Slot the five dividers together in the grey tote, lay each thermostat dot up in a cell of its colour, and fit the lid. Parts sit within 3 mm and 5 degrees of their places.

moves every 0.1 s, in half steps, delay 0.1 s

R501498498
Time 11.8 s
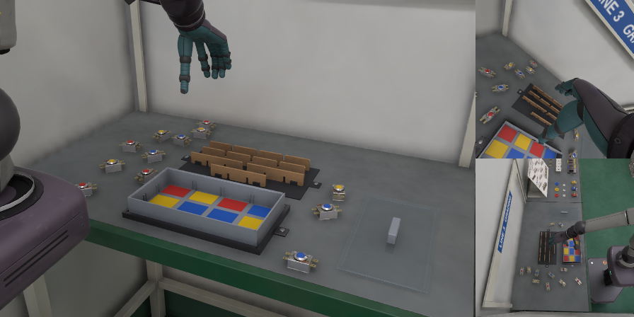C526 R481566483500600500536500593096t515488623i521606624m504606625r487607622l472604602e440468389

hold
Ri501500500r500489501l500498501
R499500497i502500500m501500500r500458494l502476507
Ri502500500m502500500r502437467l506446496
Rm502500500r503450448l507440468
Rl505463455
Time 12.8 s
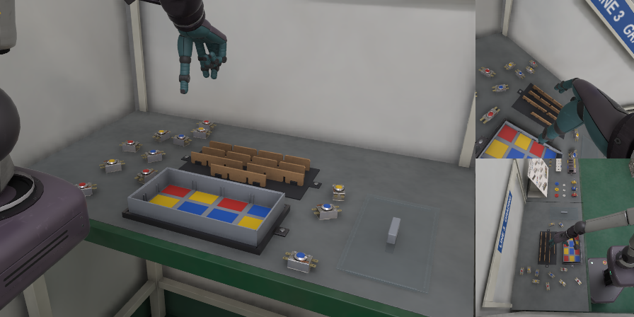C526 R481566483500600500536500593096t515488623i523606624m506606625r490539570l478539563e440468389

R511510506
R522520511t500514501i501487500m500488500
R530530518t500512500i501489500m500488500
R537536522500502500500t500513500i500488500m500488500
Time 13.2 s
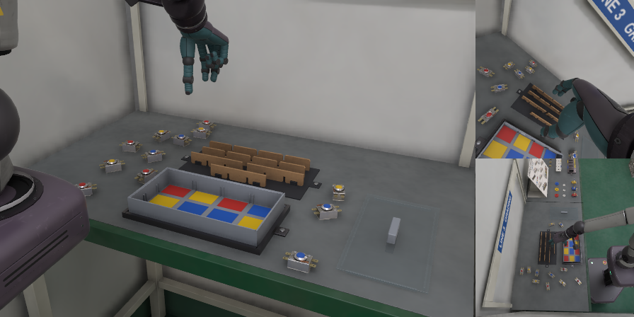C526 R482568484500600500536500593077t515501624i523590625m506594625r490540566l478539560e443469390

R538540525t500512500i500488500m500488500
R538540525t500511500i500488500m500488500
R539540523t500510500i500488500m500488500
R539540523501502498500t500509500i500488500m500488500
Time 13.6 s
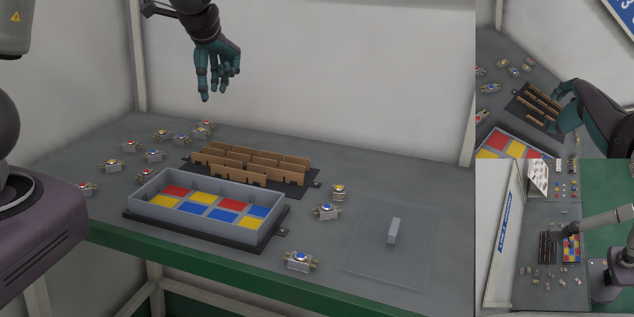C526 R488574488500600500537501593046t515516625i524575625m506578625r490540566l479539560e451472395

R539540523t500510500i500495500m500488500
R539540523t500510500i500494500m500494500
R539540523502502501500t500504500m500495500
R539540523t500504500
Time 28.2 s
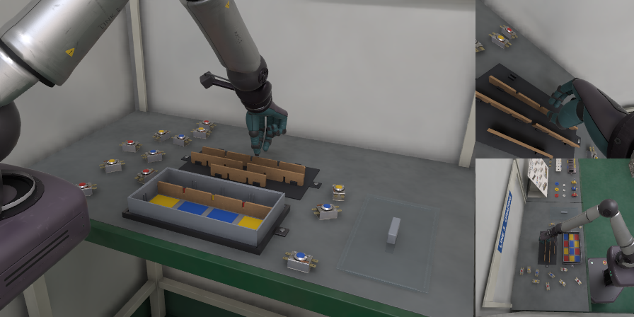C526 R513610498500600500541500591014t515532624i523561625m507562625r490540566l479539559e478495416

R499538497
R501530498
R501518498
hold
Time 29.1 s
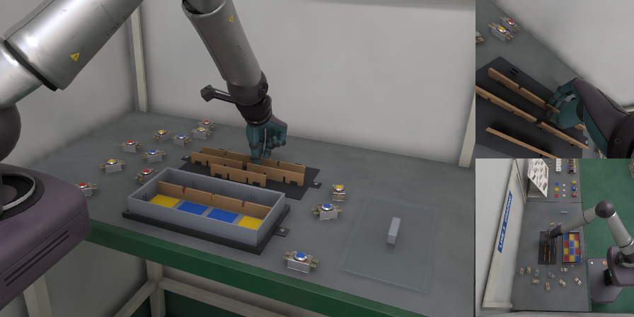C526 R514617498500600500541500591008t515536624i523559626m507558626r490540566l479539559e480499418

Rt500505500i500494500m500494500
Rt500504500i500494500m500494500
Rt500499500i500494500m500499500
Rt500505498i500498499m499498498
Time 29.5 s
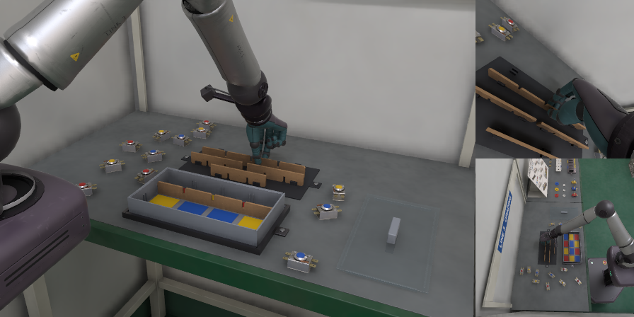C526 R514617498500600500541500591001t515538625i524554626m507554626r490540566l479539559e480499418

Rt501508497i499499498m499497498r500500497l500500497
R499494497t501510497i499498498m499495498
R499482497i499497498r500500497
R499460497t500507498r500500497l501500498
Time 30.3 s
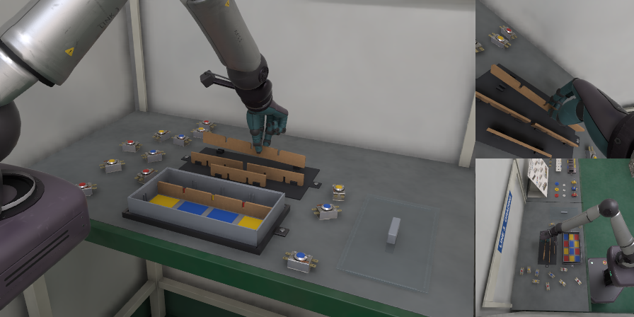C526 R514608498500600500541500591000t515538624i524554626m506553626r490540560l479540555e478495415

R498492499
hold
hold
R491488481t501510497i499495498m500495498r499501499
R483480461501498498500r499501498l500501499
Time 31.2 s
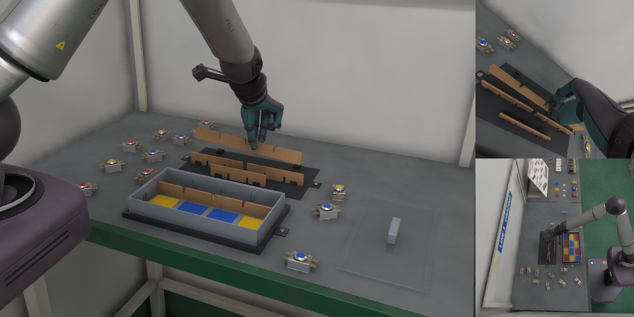C526 R509603487501600500541499591000t515539624i524554626m507553626r490542557l478542552e473486404

R447494383501498498500
R447496383501496498500
R447498383
R447502383501498498500
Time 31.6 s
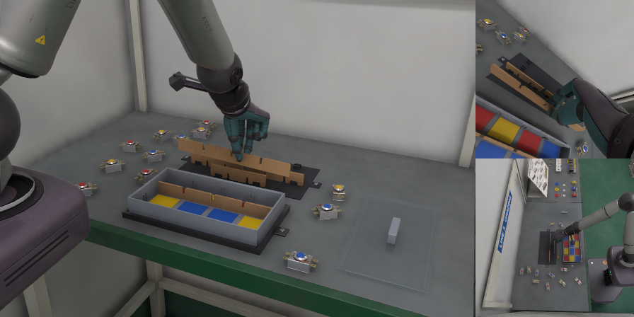C526 R502602471503600501540498592000t515539624i524554626m507553626r490543556l478542552e469482393

R447506383501498498500
R448510387501498496500
R455516404
R463520423501498498500e489502448
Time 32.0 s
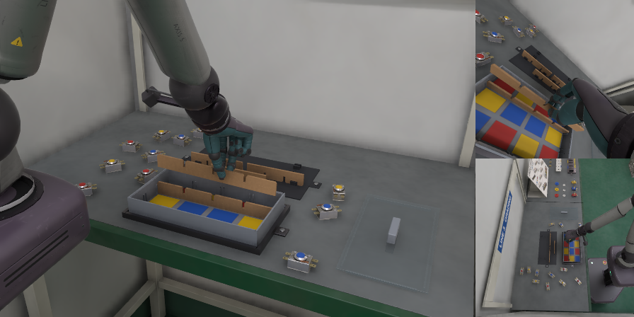C526 R492603450505600502538496592000t515539624i524554626m507553626r490543556l478542552e464479375

R477516453e497504470
Re499502485
hold
hold
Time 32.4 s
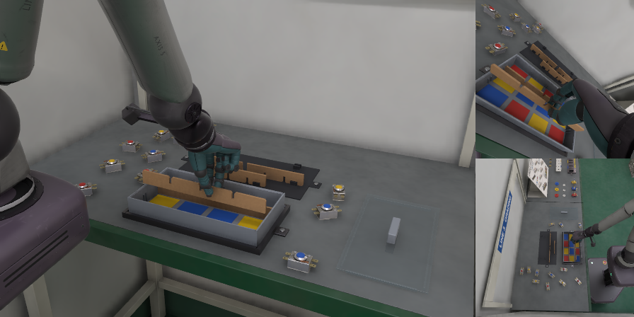C526 R489605442505600502538496593000t515539624i524554626m507553626r490543556l478542552e463479372

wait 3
R500500500
hold
hold
R500508500501500498500
R500518500501500496500
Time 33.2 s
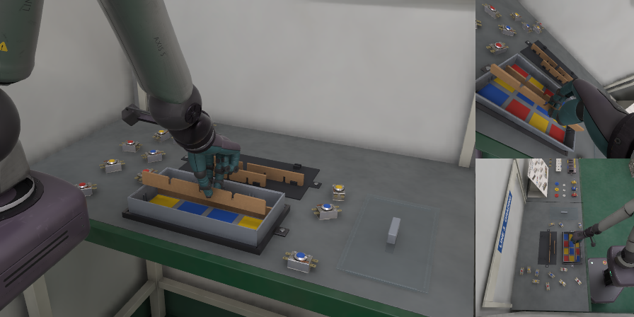C526 R489606442505600502538496593000t515539624i524554626m507553626r490543556l478542552e464480372

R498526499
R498526499
R498522499
R500516500
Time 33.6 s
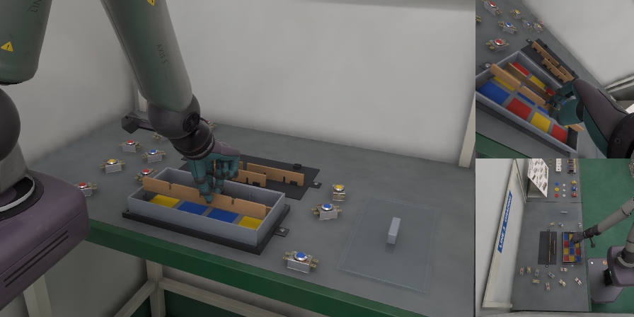C526 R489609442507600502538495593000t515539624i524554626m507553626r490543556l478542552e466481375

R499510502
R501506503
hold
R501502503
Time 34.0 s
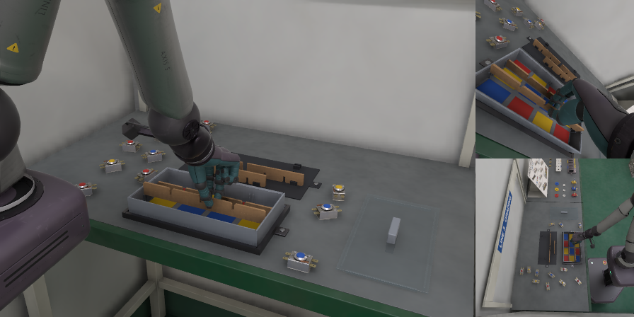C526 R489611442507600502537495593000t515539624i524554626m507553626r490543556l478542552e469482377

R499502502
R499504502
R500504500
R499506497
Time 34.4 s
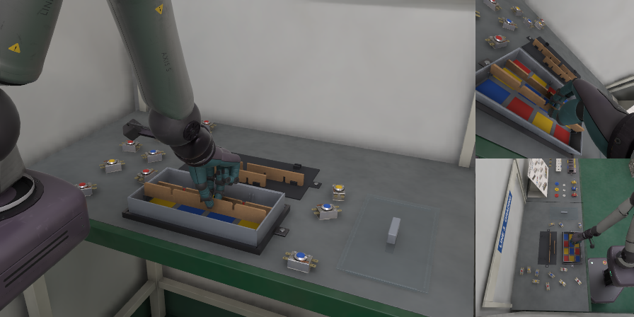C526 R489612443507600502538495593000t515539624i524554626m507553626r490543556l478542552e469482377

R499506497
R499506497
hold
hold
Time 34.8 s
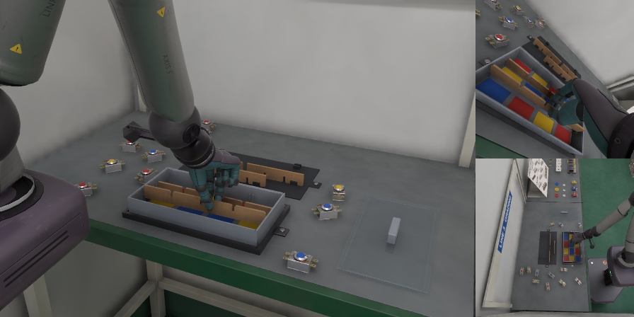C526 R489613443507600502537495593000t515539624i524554626m507553626r490543556l478542552e470483378

hold
R498500499
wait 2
R498512499
R499522497
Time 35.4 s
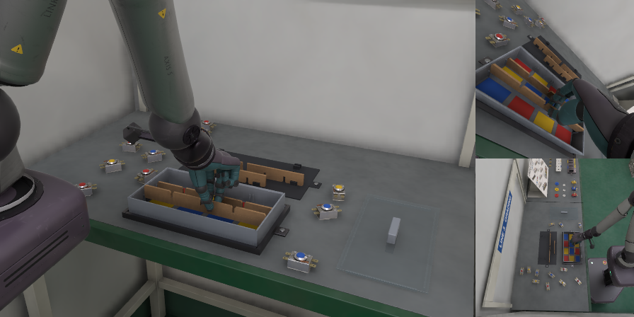C526 R489613443507600502538495593000t515539624i524554626m507553626r490543556l478542552e470483378

R501526498
R501520498t500508498i499496499m499495498
R500512500t500503499i500499499m500498499
Rt500499500i500501500m500501500
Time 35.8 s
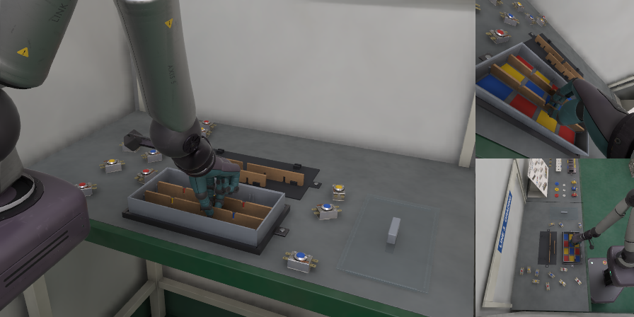C526 R489617442507600502537495593000t515539624i524554626m506553626r490543556l478542552e474486380

Rt500497500i500504500m500504500
Rt500495500i500505500m500505500
R498500499t500493500i500507500m500508500r500499502l500500502
Rt500496500i500504500m500505500r500498507l500500503
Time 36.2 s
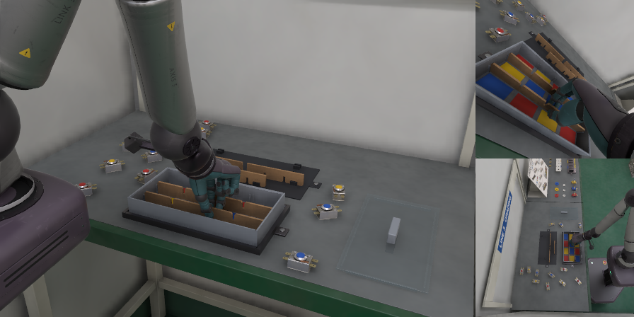C526 R489617443507600502538495593008t515534625i524558625m506558626r490543557l478542552e475486380

Rt500499500l500499504
Rr500499503
Rr500500502l501497504
Rr500500502l501498503
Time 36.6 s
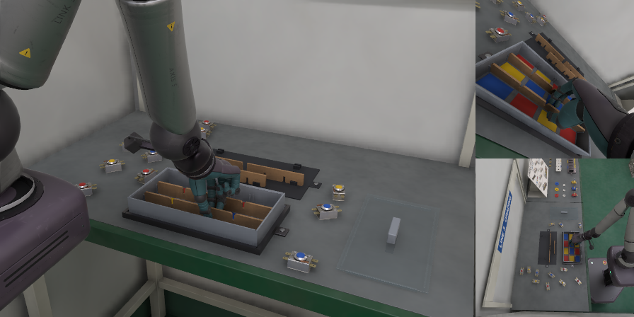C526 R489617443507600502538495593014t515532625i524561626m506561626r490540563l478541556e474486380

Rl501499503
Rr500500502
hold
hold
R500464500
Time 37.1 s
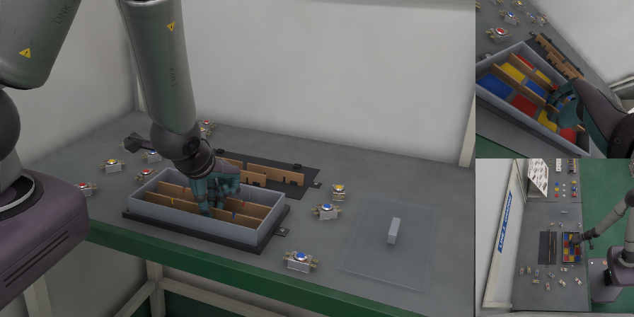C526 R489617443507600502537495593014t515532625i524561626m506561626r490540566l479539559e474486380

R499430504
R499408531
R497412562499502502500
R498432598499502504500
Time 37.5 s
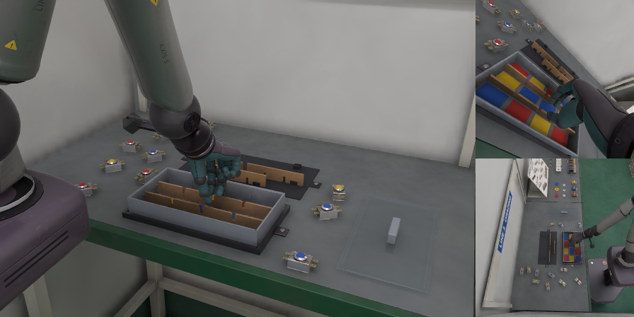C526 R489605446507600502538495592014t515532625i524561626m506561626r490540566l479539559e464479378

R497454623498502506500
R497472635498502506500
R496486639
R496498639499502504500
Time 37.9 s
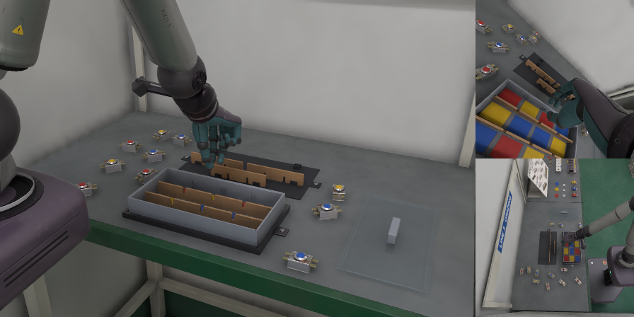C526 R489600464504600501539498592014t515532625i524561626m506561626r490540566l479539559e460476389

R496508639499502504500
R496522637499502504500
R496534631499502504500
R495546603
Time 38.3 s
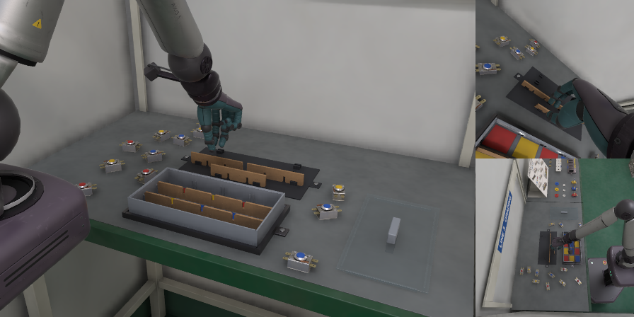C526 R489602487501600500540500592014t515532625i524561626m506561626r490540566l479539559e459479409

R496550572
R497538537
R499522516
hold
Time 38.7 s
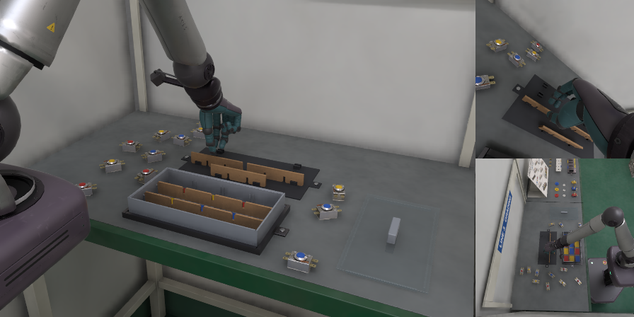C526 R488609498500600500540500591014t515532625i524561626m506562626r490540566l479539559e460485424

hold
hold
hold
R503512497
R506524495
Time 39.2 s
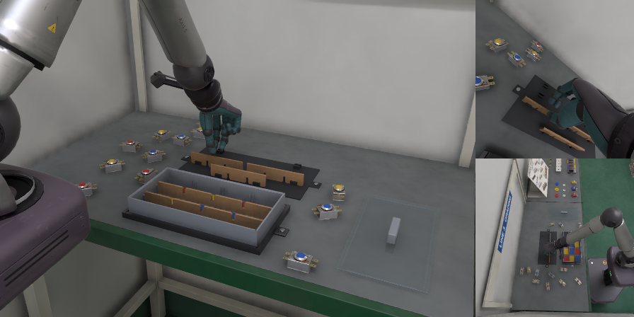C526 R488610499501600500540500591014t515532625i524561626m506562626r490540566l479539559e460486425

R506536495
R503538497
R501530498
R498518499
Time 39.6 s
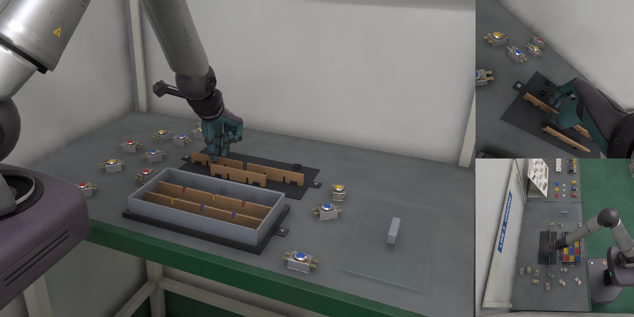C526 R489615499500600500540500591014t515532625i524561626m506562626r490540566l479539559e462489427

hold
hold
R499500497
Rt500506500i500494500m500494500
hold
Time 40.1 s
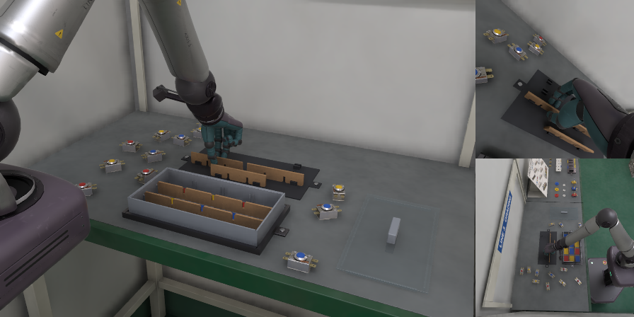C526 R489617499501600500540500591014t515532625i524561626m506561626r490540566l479539559e463490429

Rt500506500i500494500m500494500
Rt500505500i500494500m500494500
Rt500505500i500495500
R501488498t500504498i499498498m500498498
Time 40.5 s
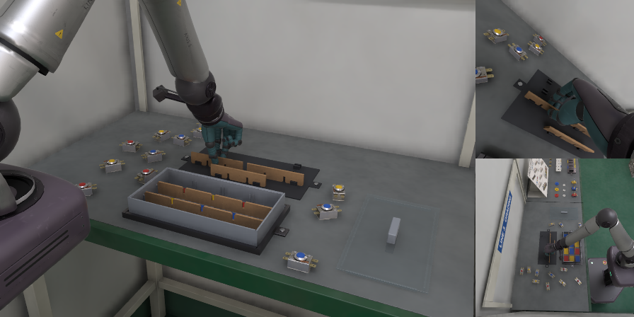C526 R489617499501600500540500591001t515538625i524554626m507554627r490540566l479539559e463490429

R499474497t501507497i499498498m500498497r500500497l500500498
R499448497l500500497
R499432497r500500497
R501442498i499497499r500500497l501500497
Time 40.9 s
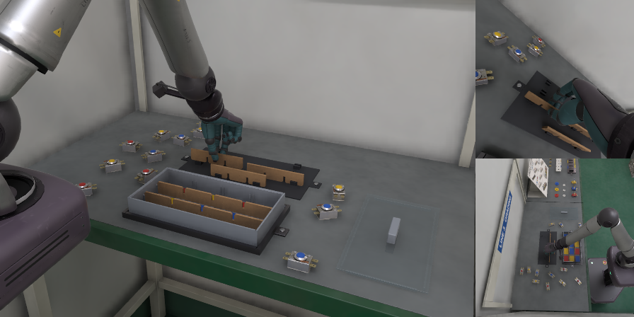C526 R489614499500600500540500592001t515539624i524554625m507554625r490540564l479539558e462488427

hold
R500486500499500502500
Rm499497499r500501498l500501499
hold
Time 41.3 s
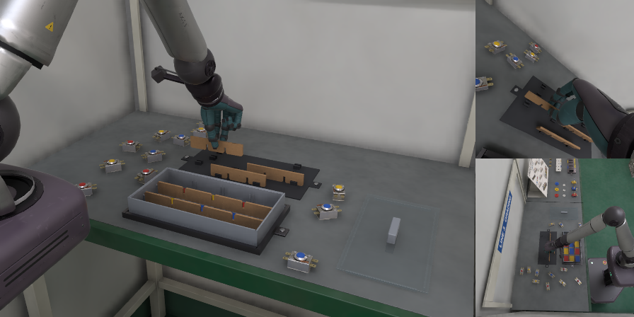C526 R489606499500600500540500591001t515539624i524555626m507555625r490540561l479539555e460485423

hold
R496494492500492500500t501507497i499496498m500496498r500501498l500501499
R494488486502482501500t501508497i499495498l500501498
R490484472502470501500r500501498
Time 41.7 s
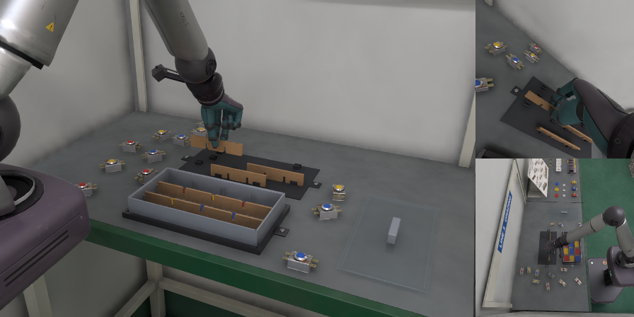C526 R489606499500600500540500592000t515539624i524554625m506554625r490541559l479540554e460485422

R487482462502460501500r499501498l500501498
R483484455502452501500
R482486452502450501500
R482488450502450501500
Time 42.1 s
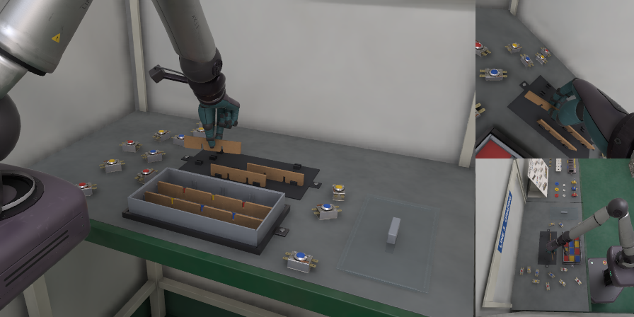C526 R487604494500600500521500598000t515539624i524554625m507554625r490542557l478542551e470486409

R482490450502450501500
R482492450502450501500
R480494450502448501500
R480494450502448501500
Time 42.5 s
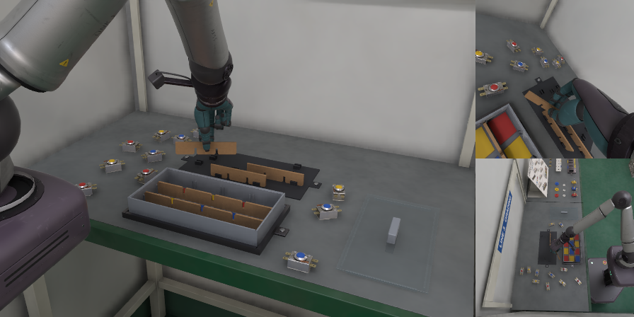C526 R483603485500600500489500599000t515539624i524554625m507554625r490542556l478542551e485496388

R480496450501448503500
R480496450501450503500
R482498450501450503500
R480500450501450503500
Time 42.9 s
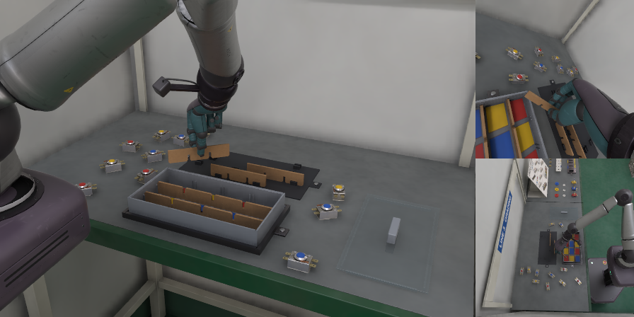C526 R480602477499600501462499592000t515539624i524554625m507554625r490542556l478542551e491506376

R480500450501450503500
R480502450501450503500
R480502450499450502500
R478504449500450500500
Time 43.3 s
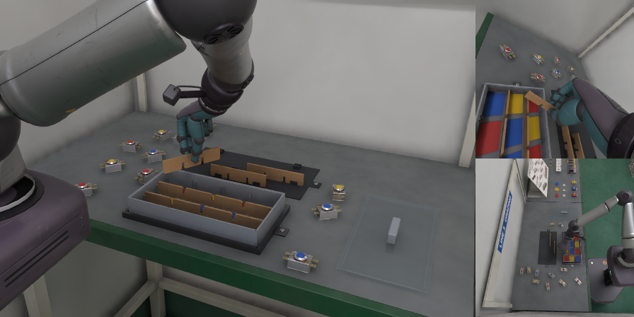C526 R478602470498600501440498580000t515539624i524554625m507554625r490542556l478542551e494512370

R480504450500450500500e514540481
R480508452500448500500
R482510452499450502500
R483512461499456502500
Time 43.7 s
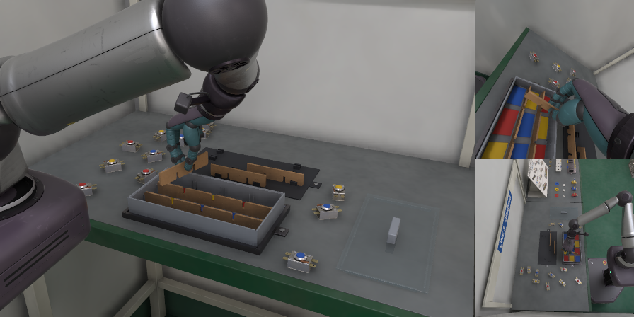C526 R475603462497600501420497560000t515539624i524554625m507554625r490542556l478542551e496519367

R486514470499466502500
R491512482500478500500
hold
hold
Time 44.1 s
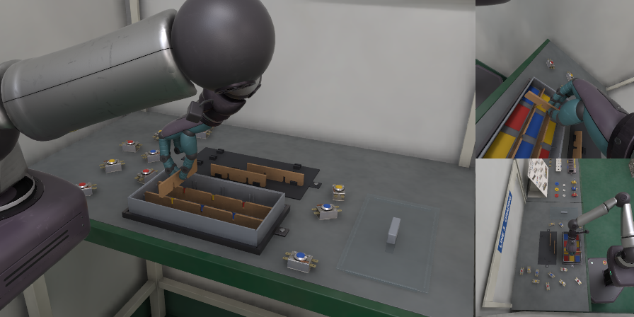C526 R472606456496600500409497541000t515539624i524554625m507554625r490542556l478542551e498523367

R499500497498498499500
R498498499
R498498499
hold
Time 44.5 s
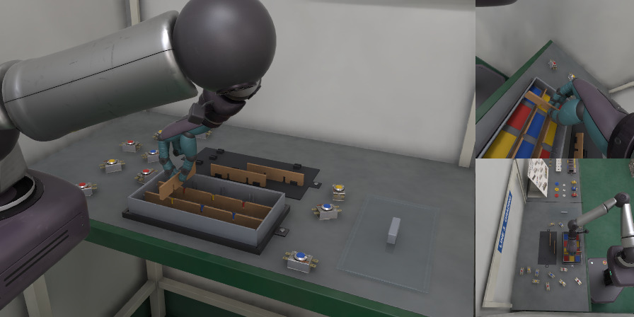C526 R472606456497600500408497540000t515539624i524554625m507554625r490542556l478542551e498523367

hold
hold
R496498499
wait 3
R498500499503502503500
R499500497507502504500
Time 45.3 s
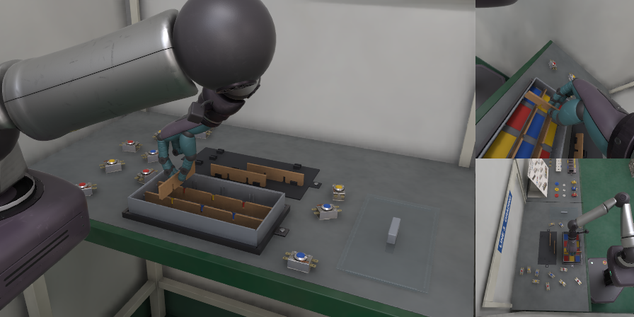C526 R472606456496600499408497540000t515539624i524554625m507554625r490542556l478542551e498523367

R499508497
R499516497
R498522499
R498524499
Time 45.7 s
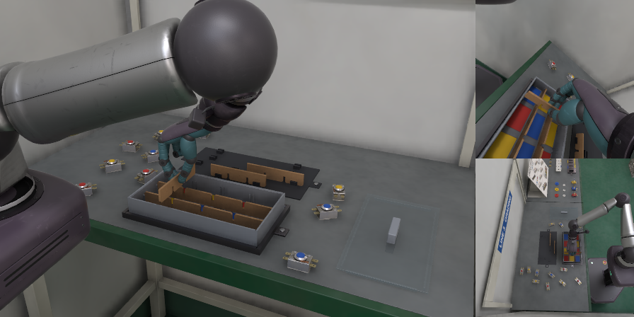C526 R472608456495600502409494540000t515539624i524554625m507554625r490542556l478542551e499525366

R497520501
R496516499
R494512500
R494510500
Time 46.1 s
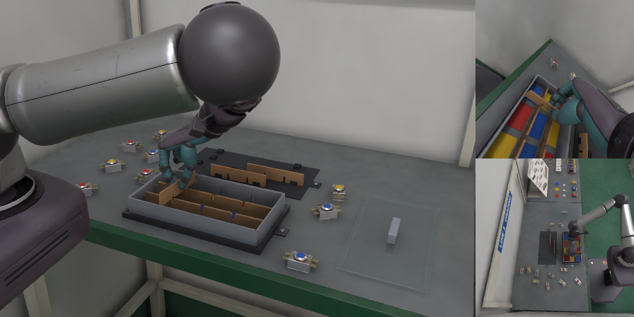C526 R472611456495600502409494540000t515539624i524554625m507554625r490542556l478542551e499527366

R496510501
R498510499
hold
hold
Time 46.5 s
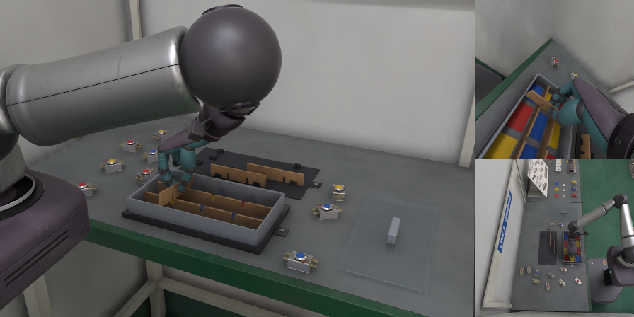C526 R472612456495600502409494540000t515539624i524554625m507555625r490542556l478542551e500527367

R498502499500500500500
hold
hold
R498488499
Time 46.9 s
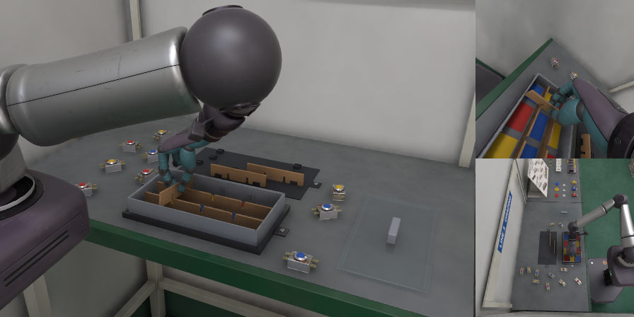C526 R471612456495600502409494540000t515539624i524554625m507554625r490542556l478542551e500528367

R498476499
R498468499
R499470497
R499478496508502496500
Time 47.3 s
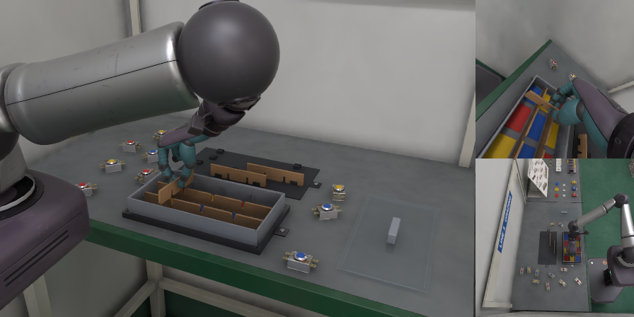C526 R471609456495600502409494540000t515539624i524554625m507554625r490542556l478542551e499526366

R499486496513502493500
R497492495519504491500
R497494495519504491500
R498496493522504490500
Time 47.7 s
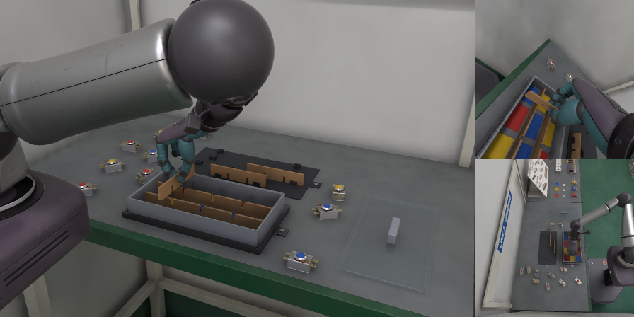C526 R472607456498600509409494541000t515539624i524554625m507554625r490542556l478542551e497524363

R498496493519504491500
R499496496515504492500
hold
hold
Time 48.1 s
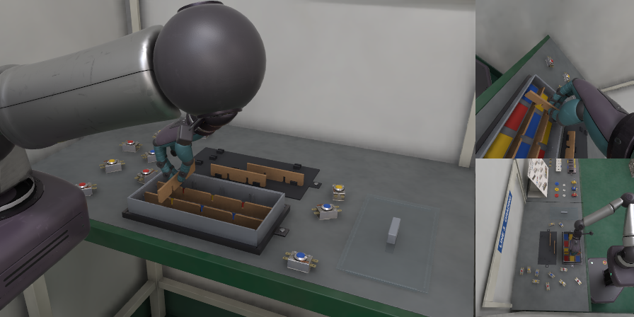C526 R472606456503598519410494543000t515539624i524554625m507554625r490542556l478542551e495525356

hold
hold
R497500501494500505500
R499500502489500507500
R499508502487500507500
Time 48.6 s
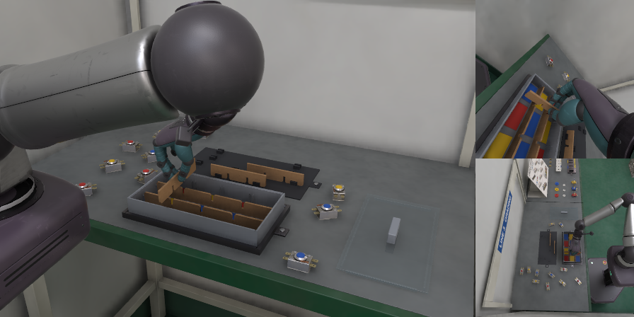C526 R472606456503598519410494543000t515539624i524554625m507554625r490542556l478542551e495525355

R499516502e510512516
R497522501e510518509
R498522499e507518504
R498520499e505512504
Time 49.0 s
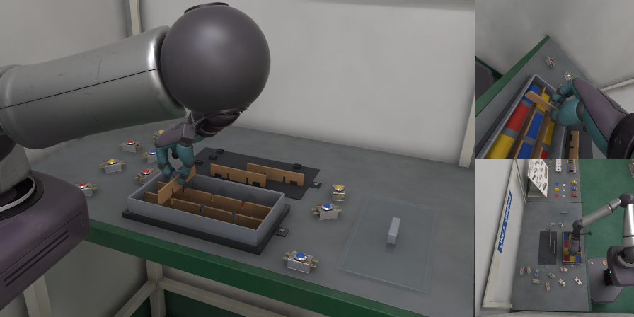C526 R472609456500599514410494543000t515539624i524554625m507554625r490542556l478542551e497527358

R496516501e505508506
R496512501
R496508501
R496508501
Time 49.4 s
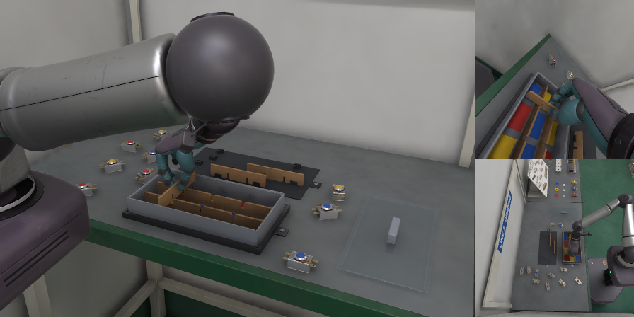C526 R472611456500599514410494543000t515539624i524554625m507554625r490542556l478542551e497528359

R496510499
R498508499
hold
hold
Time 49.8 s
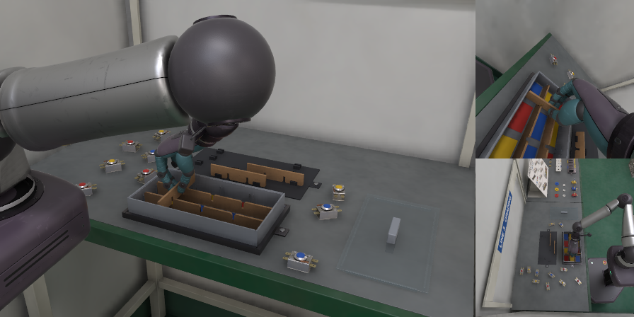C526 R471613456500599514410494543000t515539624i524554625m507554625r490542556l478542551e498529359

hold
R498504499
R498506499
R498506499
